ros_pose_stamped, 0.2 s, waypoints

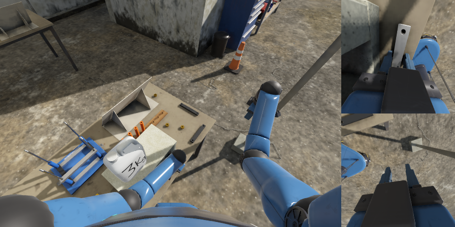R 593 -434 291, 14 -7 -99, 72 -68 14, 40. L 387 -19 15, 7 9 -99, -62 -78 -12, 34. Base. Head 0 54. Camera 103 0 980, 58 0 -81, 0 -100 0
right_pose: {position: {x: 0.5931, y: -0.4344, z: 0.2914}, orientation: {x: 0.915, y: 0.396, z: 0.049, w: 0.058}}
right_gripper: {position: 0.0405}
left_pose: {position: {x: 0.3869, y: -0.0194, z: 0.0151}, orientation: {x: -0.943, y: 0.328, z: -0.019, w: 0.055}}
left_gripper: {position: 0.0336}
base: {forward: 0.0000, left: 0.0000, turn_left: 0.000}
head: {pan: 0.001, tilt: 0.948}

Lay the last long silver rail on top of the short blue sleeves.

right_pose: {position: {x: 0.5938, y: -0.4343, z: 0.2920}, orientation: {x: 0.915, y: 0.398, z: 0.047, w: 0.055}}
left_pose: {position: {x: 0.3875, y: -0.0194, z: 0.0138}, orientation: {x: -0.944, y: 0.329, z: -0.002, w: 0.006}}
base: {forward: -0.0001, left: 0.0000, turn_left: -0.001}
head: {pan: -0.006, tilt: 0.943}
